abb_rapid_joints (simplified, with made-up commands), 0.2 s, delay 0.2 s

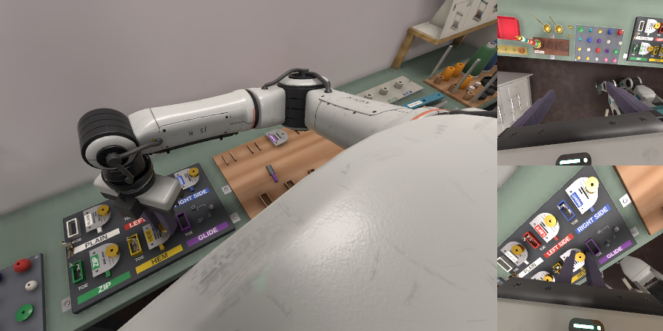R joints 65 23 -76 104 -112 98 135, 404 -60 32, 0 1 -100, -85 -53 0, 24. L joints -1 120 14 105 122 -94 20, 357 421 304, 0 0 -100, 0 -100 0, 128. Torso joints 360. Base. Head -42 52. Camera 126 -50 511, 46 -41 -79, -67 -74 0
T_ROB_R: MoveAbsJ [64.7,23.5,-76.0,104.4,-111.7,98.2,134.7], v10, fine, tool0;
T_ROB_R: g_MoveTo 23.7;
T_ROB_L: MoveAbsJ [-0.5,119.6,14.3,105.1,122.2,-93.9,20.3], v10, fine, tool0;
T_ROB_L: g_MoveTo 128.0;
Set_torso [359.5];
Set_base [0.0,0.0,0.0];
Set_head [-42.1,52.1];

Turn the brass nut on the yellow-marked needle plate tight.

T_ROB_R: MoveAbsJ [61.6,22.7,-72.6,104.5,-114.3,101.0,164.6], v80, fine, tool0;
T_ROB_R: g_MoveTo 19.5;
